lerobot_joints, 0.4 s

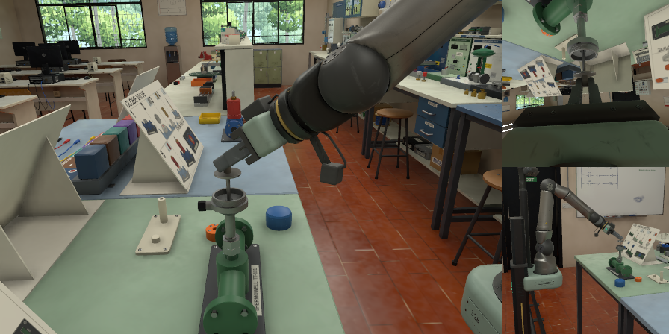R joints 40 0 42 130 -88 27 -71, 532 -85 243, 69 -43 -58, 53 85 0, 11. Torso joints 504. Camera 499 429 428, -1 -93 -36, -100 2 -2
{"j1.pos": 39.8, "j2.pos": -0.2, "j3.pos": 41.6, "j4.pos": 129.9, "j5.pos": -88.1, "j6.pos": 27.0, "j7.pos": -70.8, "grip.pos": 10, "t1.pos": 503.7}

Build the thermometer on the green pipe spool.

{"j1.pos": 38.3, "j2.pos": 5.2, "j3.pos": 41.7, "j4.pos": 133.0, "j5.pos": -102.2, "j6.pos": 31.2, "j7.pos": -56.5, "grip.pos": 0, "t1.pos": 503.8}
